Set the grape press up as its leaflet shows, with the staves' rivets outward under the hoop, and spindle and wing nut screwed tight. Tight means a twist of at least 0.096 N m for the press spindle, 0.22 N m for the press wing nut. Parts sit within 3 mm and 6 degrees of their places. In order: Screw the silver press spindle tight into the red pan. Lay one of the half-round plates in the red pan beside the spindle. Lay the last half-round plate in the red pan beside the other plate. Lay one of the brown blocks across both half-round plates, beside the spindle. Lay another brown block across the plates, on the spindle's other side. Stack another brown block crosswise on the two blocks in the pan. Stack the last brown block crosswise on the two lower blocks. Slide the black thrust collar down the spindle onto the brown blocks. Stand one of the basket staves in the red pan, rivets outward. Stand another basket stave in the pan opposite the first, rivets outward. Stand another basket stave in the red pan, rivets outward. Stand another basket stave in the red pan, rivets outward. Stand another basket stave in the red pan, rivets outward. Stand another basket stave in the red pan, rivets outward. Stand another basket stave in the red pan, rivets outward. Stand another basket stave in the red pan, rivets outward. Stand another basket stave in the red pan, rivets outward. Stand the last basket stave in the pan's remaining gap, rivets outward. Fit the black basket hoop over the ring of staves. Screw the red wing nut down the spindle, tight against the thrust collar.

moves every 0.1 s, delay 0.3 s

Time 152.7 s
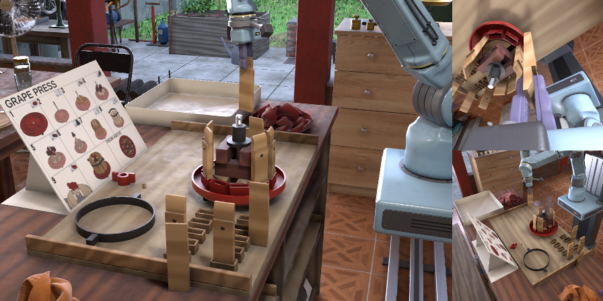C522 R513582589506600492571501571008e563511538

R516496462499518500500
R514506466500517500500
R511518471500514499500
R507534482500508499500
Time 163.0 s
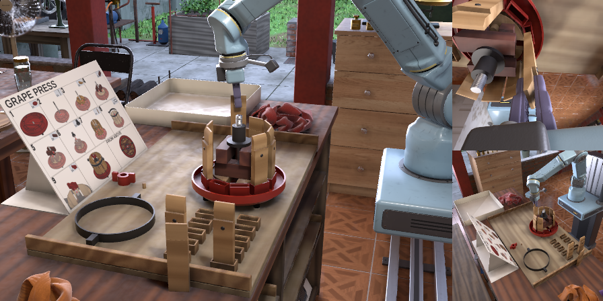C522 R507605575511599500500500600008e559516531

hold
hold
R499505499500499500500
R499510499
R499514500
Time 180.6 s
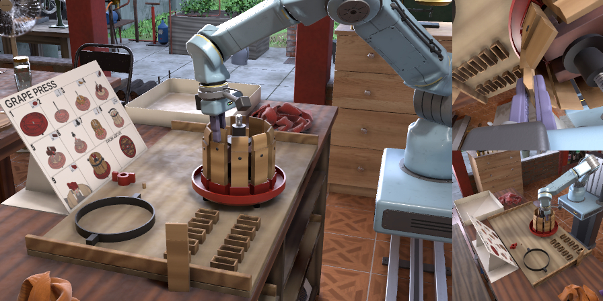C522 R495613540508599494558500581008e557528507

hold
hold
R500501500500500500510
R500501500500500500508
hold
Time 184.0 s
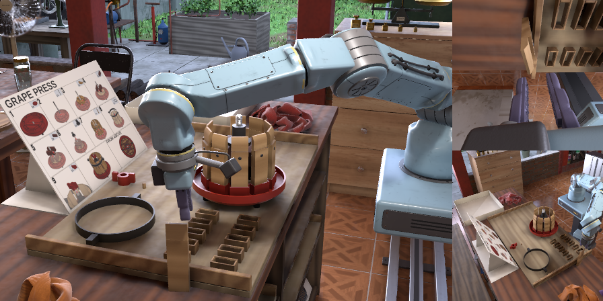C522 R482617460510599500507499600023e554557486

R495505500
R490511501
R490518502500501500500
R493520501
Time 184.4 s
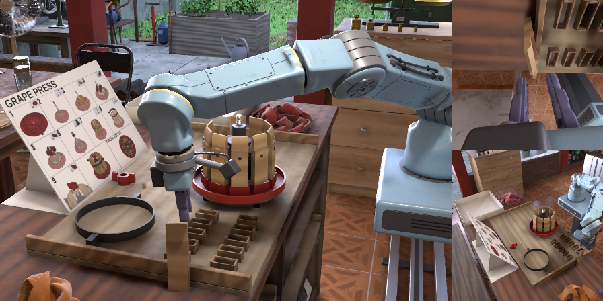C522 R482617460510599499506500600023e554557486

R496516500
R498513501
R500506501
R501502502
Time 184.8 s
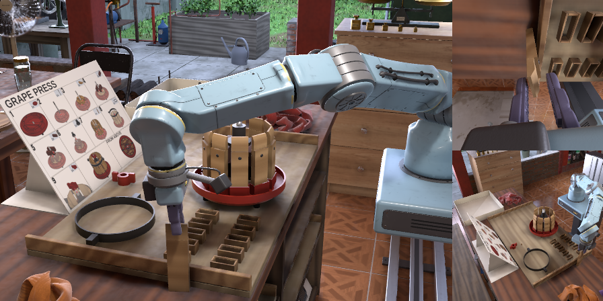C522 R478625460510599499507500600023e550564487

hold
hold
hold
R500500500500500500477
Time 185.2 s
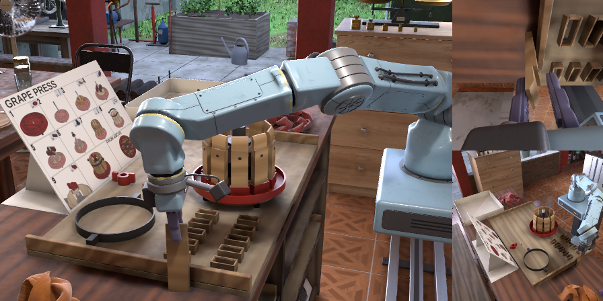C522 R478627461510599499507500600023e549565487

hold
hold
hold
hold
hold
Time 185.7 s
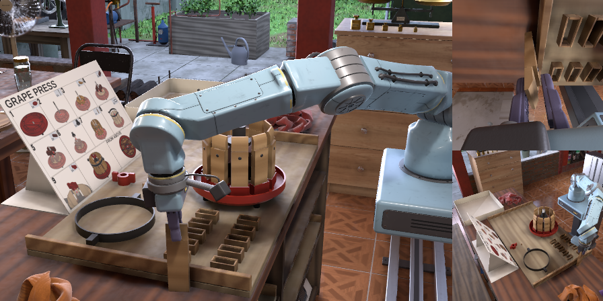C522 R478627461510599499507500600017e549565487

hold
hold
R500488500
R500475500
R500461500
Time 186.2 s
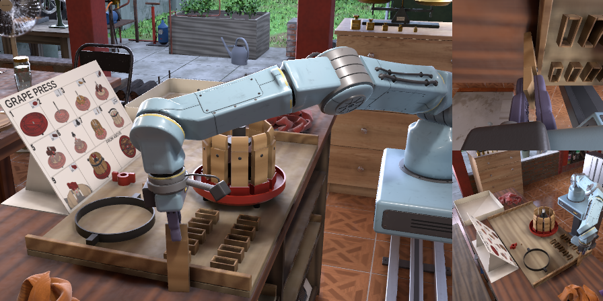C522 R478627461510599499507500600008e549565487

R500453503500499500500
R501450512500498500500
R504452521500496500500
R506461532500494500500e513465508
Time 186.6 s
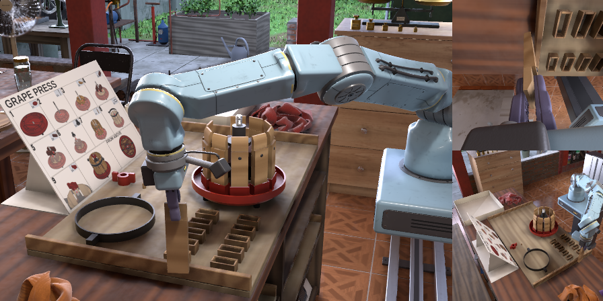C522 R478615461510599499507500600008e549561489

R508468542500492500500e516462509
R509476547500491500500e515463512
R509481551501491500500
R509485552501491500500
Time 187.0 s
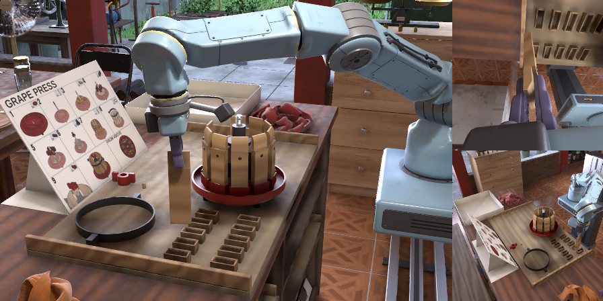C522 R479597470510600499501501600008e553547493

R509487553501490499500
R509487552500490499500
R508487553500491500500e509477521
R509486552500491500500e509480520
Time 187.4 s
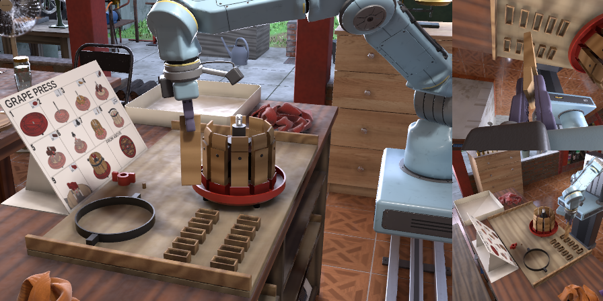C522 R484587495510600501486501599008e559531500

R509486552501490500500
R509487552501490500500
R509487552500491500500
R508486552500491500500
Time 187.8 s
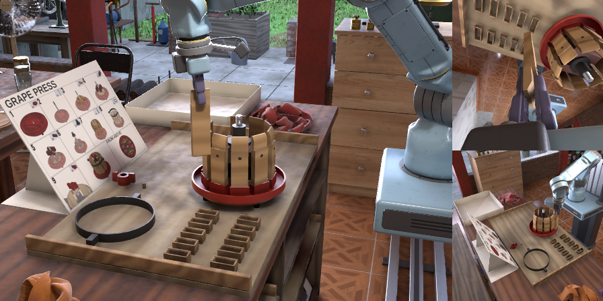C522 R488582518510599502471501596008e563521510

R508487552500491500500
R509489552500490500500e504490522
R509492552501490500500
R508499545501492500500
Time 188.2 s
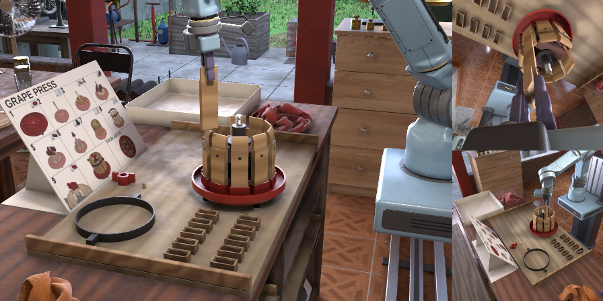C522 R492576541509599504457501591008e566513522

R506506539500493500500
R505511529500495500500
R503514519500497501500
R502516511500498501500
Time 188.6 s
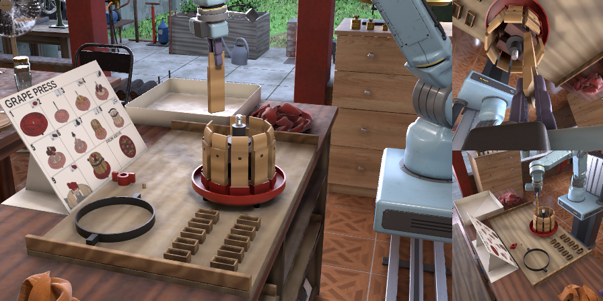C522 R495574562509599505445500584008e567509532

R501519507
R501528504
R500537502e488511494
R500544500500499500500
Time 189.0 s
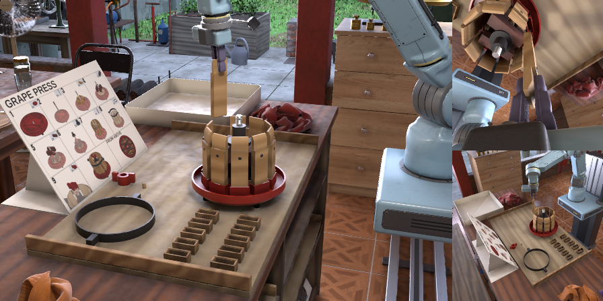C522 R497581570508600505441500581008e565509536

R500547499
R500538501
R500527500
R501513500
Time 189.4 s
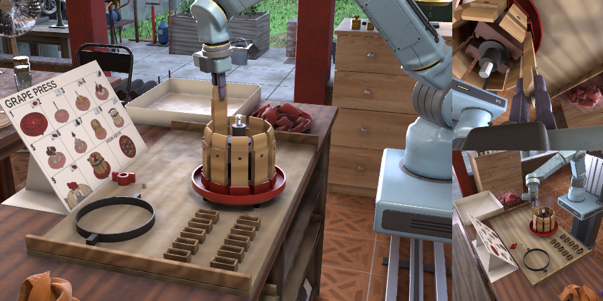C522 R497598571508600505441501580008e560514535

hold
R500499500
hold
hold
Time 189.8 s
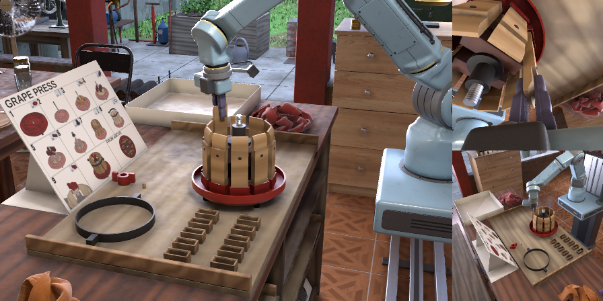C522 R497608571508600506441500580008e555518534

hold
R500505500501501500500
R500511500
R500514500500500499500
R500514501
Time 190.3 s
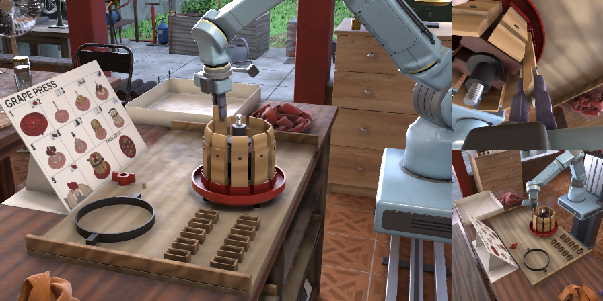C522 R497608571508600505441500580008e556518534

R500513500500500500500e493507497
R500511500
R500506500
hold
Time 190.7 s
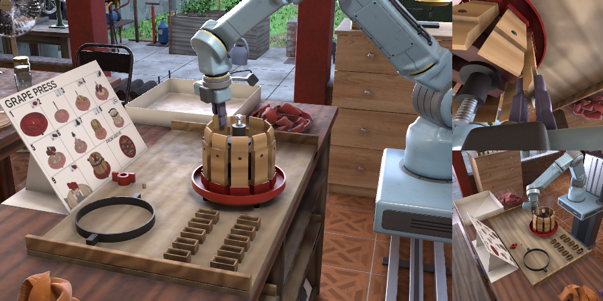C522 R497614571509599506441500581008e553520534

hold
R500501500500500500510
R500501500500500500508
hold
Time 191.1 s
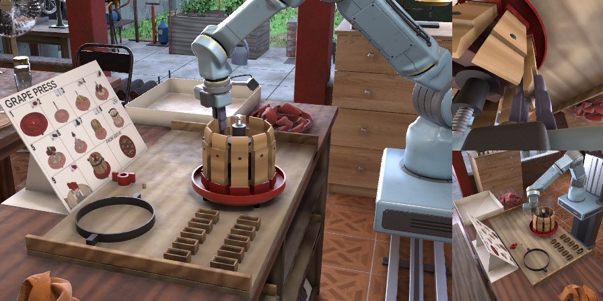C522 R497616571508599506441500581008e552522533

hold
hold
hold
R500497499
R501493499
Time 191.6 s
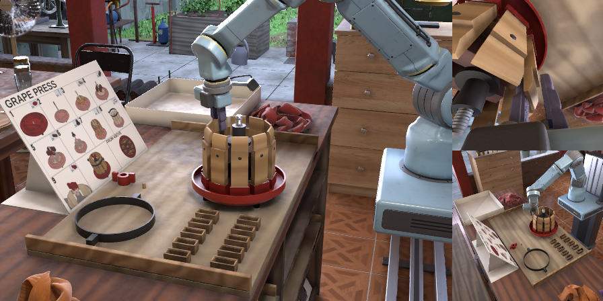C522 R497617571508599506441500581016e552522533

R501491499
R500489500
R499483500
R498478499500499500512
R491479496498496502500
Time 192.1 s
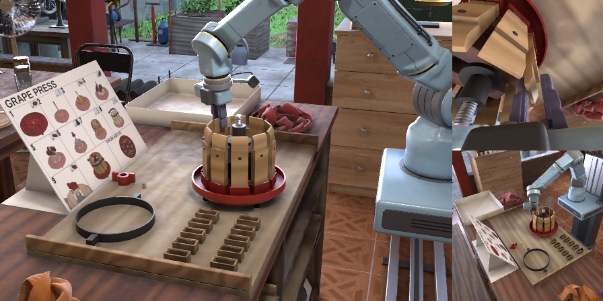C522 R497614571508599506441500581016e553520533

R482483491496493505500
R474493487494490507500
R467504483492488509500
R464512482491487509500e485513510
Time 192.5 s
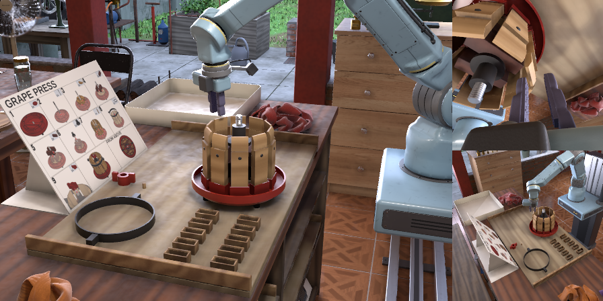C522 R495606570507600505439500579026e556517534

R464516482490487509500e482517511
R464519481490486509500
R464521481489486508500
R465524481489487507500
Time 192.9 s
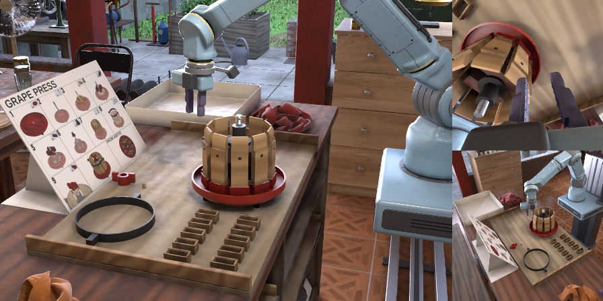C522 R482606563495600494426500567028e552520539

R465528481489487507500
R466534481488487506500
R469539483489488505500
R475543487491491504500
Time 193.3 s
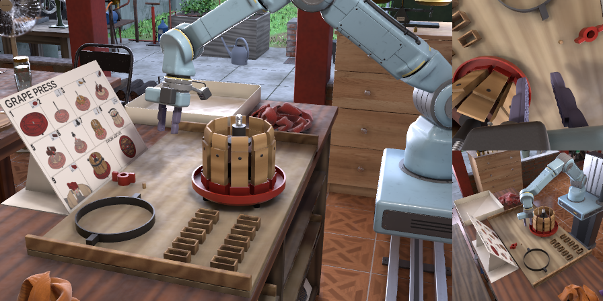C522 R466615555487596477414500550028e543530545

R481545490493493503500
R489538494495496502500e486534506
R496528498
R500515499
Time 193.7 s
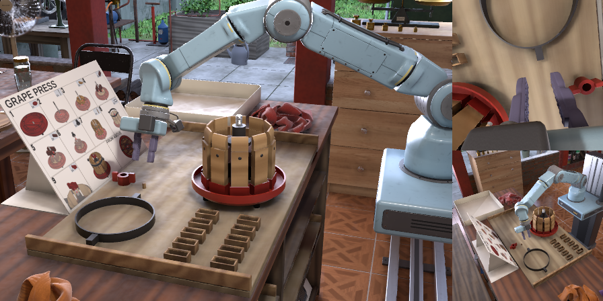C522 R453631547486591460406500534028e531548554

R500506500500500501500
hold
R500500500
R499501499
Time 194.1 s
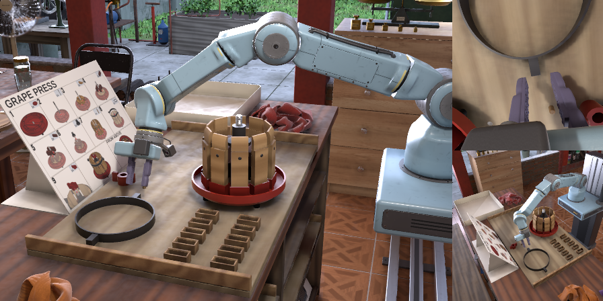C522 R450643546486589456405500530028e527559555

R498508494
R496515489
R496517490
R498515495
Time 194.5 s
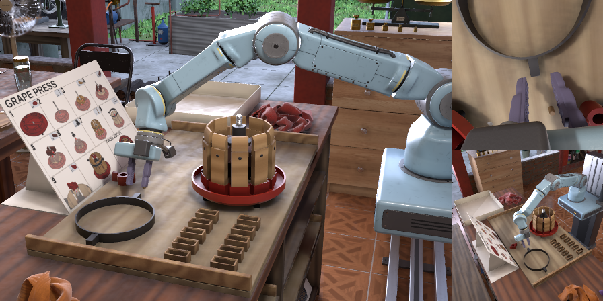C522 R450644546486588456405500530028e527559555

R498509500
R498503501
hold
hold
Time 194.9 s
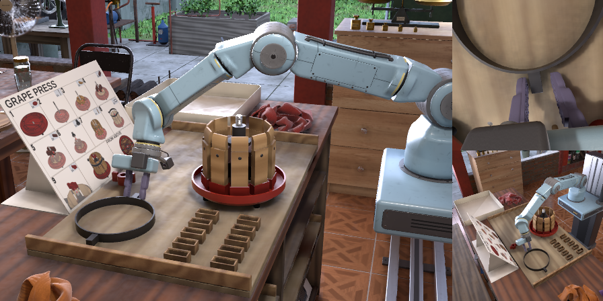C522 R448650542486588456405500530028e525564554

R500500500500500500472
hold
hold
hold
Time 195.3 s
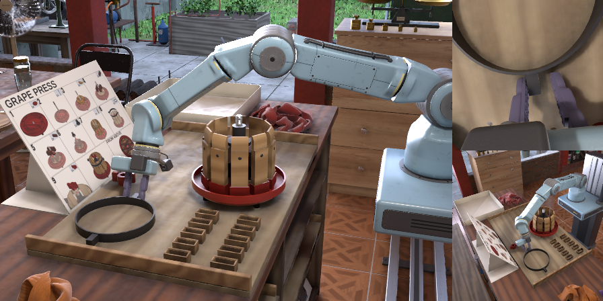C522 R448651542486588456405500530028e525566554

hold
hold
hold
hold
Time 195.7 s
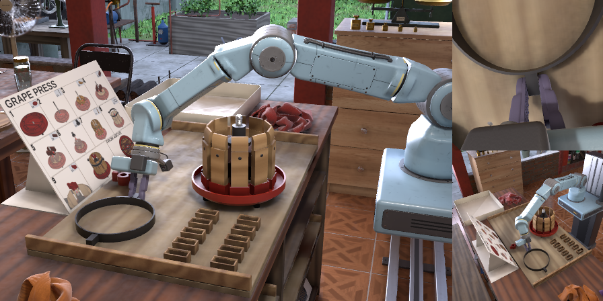C522 R448651542486588456405500530014e525566554

R501494501503500499500
R502487501507500498500
R505479501511500496500
R509473501514500495500
R514469501516499495500
R518467500517499495500
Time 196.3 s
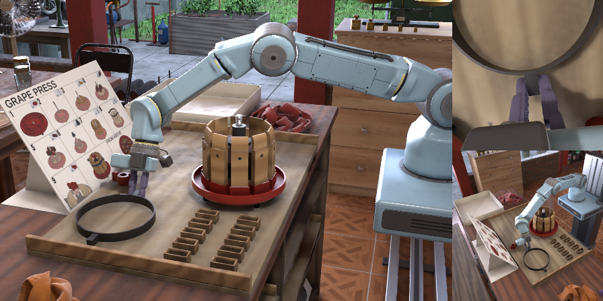C522 R448649543487591461405499530014e526563551

R521468500517500494500
R524468500517500494500e517476466
R525469499517499494500
R525470498517499494500
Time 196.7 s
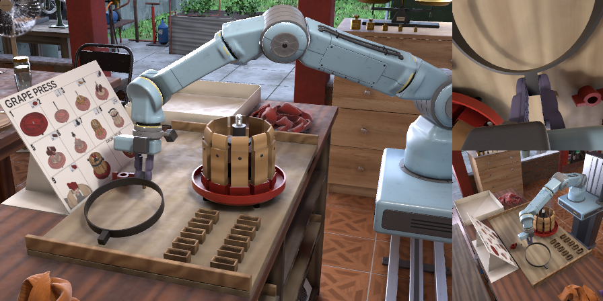C522 R454636543494598484405499530014e530552539

R525472499517500494500
R525474500517500494500
R523475500517500494500
R520477500517500494500
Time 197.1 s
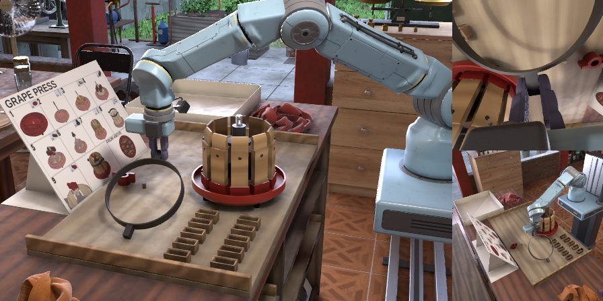C522 R465623543503599510405500530014e538543525

R515480500516500494500
R512481501516499494500
R507483501513500496500
R504483501508500498500e504503489
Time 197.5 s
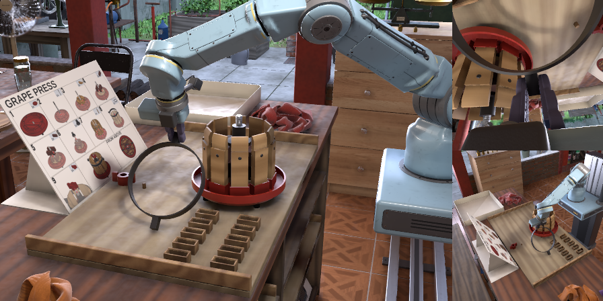C522 R475612543511593536405500531014e545538514

R509475503504500498500
R516465505
R524459508
R529459509
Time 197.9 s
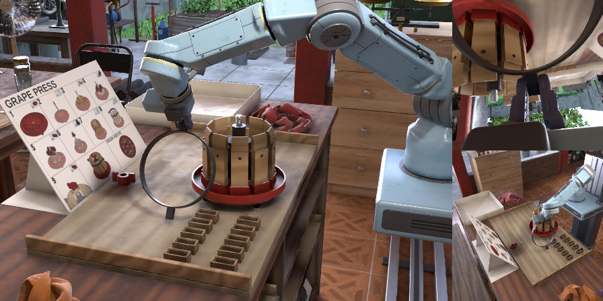C522 R478605543517584552405500531014e548540507

R532460509
R533461510e534466505
R534462511e535468506
R533464510e534471509
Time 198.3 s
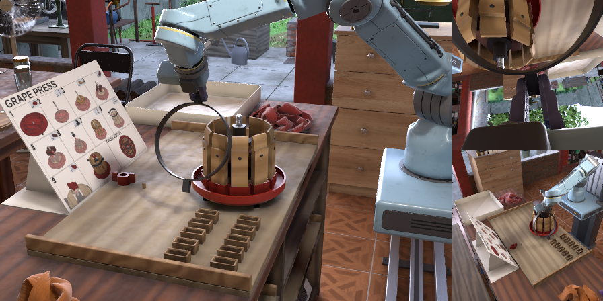C522 R488588547518582554405501531014e558527508

R525473508
R517483505
R508492502
hold
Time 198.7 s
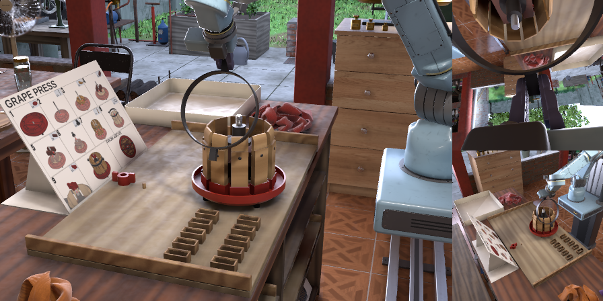C522 R503571551518582554405501531014e573513511

R500499500
hold
hold
hold
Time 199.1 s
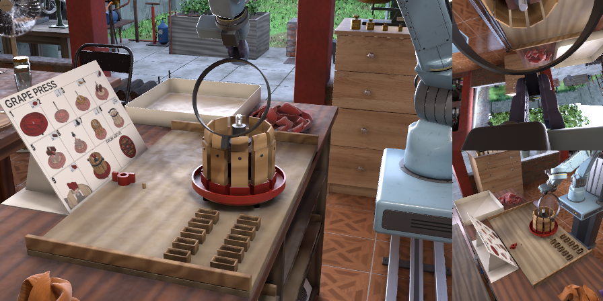C522 R508567553518582554405501531014e578509513

R501504503499500501500
R503510507
R502514506500500501500
R501516502
R501515502498499501500
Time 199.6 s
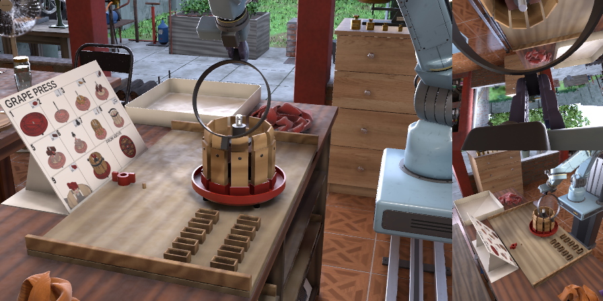C522 R508568554517583554405500531014e578509514

R502513505496499501500
R504512511492500503500
R505512516487500505500
R507513521484500505500
